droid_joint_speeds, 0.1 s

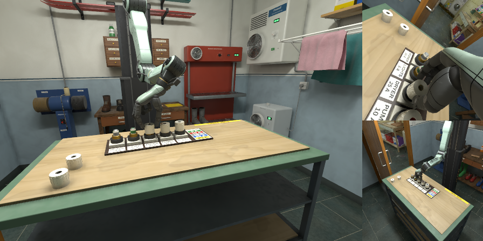R joints -12 12 89 -37 -110 100, 534 -29 94, 0 0 -100, -14 -99 0, 37, tips 19 26 149, 31 83 150, 8 82 150, -13 52 67. Torso joints 835. Base. Camera 1236 -121 300, -91 31 -27, 32 95 -2

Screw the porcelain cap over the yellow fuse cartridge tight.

[-0.01, -0.14, 0.20, -0.04, 0.22, -0.38, 0.67, -0.003, -0.020, 0.002, 0.000, 0.000, 0.000, 0.000, 0.013, 0.003, 0.000, 0.000, 0.000, 0.000, 0.000, 0.000, 0.00]
